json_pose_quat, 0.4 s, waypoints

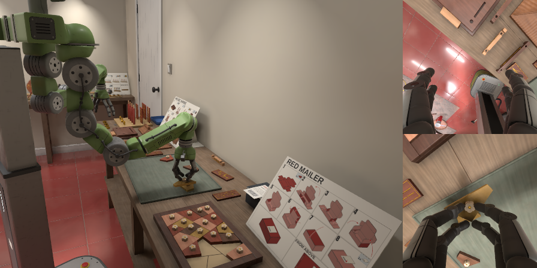R 453 -331 74, 0 0 -100, -68 74 0, 17, tips 18 -16 146, 18 16 146, -18 10 144, -18 -8 144. L 459 462 210, 0 0 -100, 34 -94 0, 126, tips 18 74 147, 18 -74 147, -18 -74 147, -18 74 147. Base. Camera -303 -1172 640, 68 67 -30, 71 -70 4
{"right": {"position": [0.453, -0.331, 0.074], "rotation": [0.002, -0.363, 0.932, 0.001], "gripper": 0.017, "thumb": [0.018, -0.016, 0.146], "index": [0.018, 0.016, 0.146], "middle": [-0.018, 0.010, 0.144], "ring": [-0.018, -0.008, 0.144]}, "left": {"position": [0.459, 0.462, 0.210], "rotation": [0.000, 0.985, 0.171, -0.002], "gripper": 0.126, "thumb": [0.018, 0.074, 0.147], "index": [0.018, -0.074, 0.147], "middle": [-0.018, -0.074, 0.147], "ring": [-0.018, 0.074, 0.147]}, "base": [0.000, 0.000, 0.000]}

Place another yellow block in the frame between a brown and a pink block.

{"right": {"position": [0.412, -0.430, 0.074], "rotation": [-0.002, 0.043, 0.999, -0.001], "gripper": 0.002, "thumb": [0.019, -0.012, 0.145], "index": [0.018, 0.009, 0.144]}, "left": {"rotation": [0.000, 0.986, 0.168, 0.001]}}
